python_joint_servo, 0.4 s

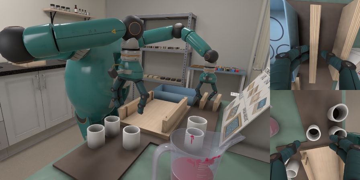R joints 53 85 -30 118 97 -100 -124, 374 -348 1010, -1 0 -100, -99 17 1, 71, tips 0 -45 145, 12 43 146, -12 43 146. L joints 110 51 -119 78 -61 60 34, 548 232 906, 0 1 -100, 100 -2 0, 28, tips 0 23 145, 12 -22 147, -12 -22 146. Torso joints 480. Base. Camera 631 -789 1214, -46 84 -28, 87 48 3
right.servo_j([0.928, 1.490, -0.528, 2.054, 1.685, -1.742, -2.169])
right.gripper.move(0.071)
right.move_thumb(0.000, -0.045, 0.145)
right.move_index(0.012, 0.043, 0.146)
right.move_middle(-0.012, 0.043, 0.146)
left.servo_j([1.914, 0.890, -2.080, 1.360, -1.065, 1.039, 0.600])
left.gripper.move(0.028)
left.move_thumb(0.000, 0.023, 0.145)
left.move_index(0.012, -0.022, 0.147)
left.move_middle(-0.012, -0.022, 0.146)
torso.move(0.480)
base.move(0.000, 0.000, 0.000)

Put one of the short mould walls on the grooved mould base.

right.move_thumb(0.000, -0.045, 0.146)
right.move_index(0.012, 0.044, 0.146)
right.move_middle(-0.012, 0.044, 0.146)
left.servo_j([1.915, 0.891, -2.080, 1.362, -1.065, 1.039, 0.601])
left.gripper.move(0.018)
left.move_thumb(0.000, 0.018, 0.145)
left.move_index(0.012, -0.015, 0.146)
left.move_middle(-0.012, -0.016, 0.146)
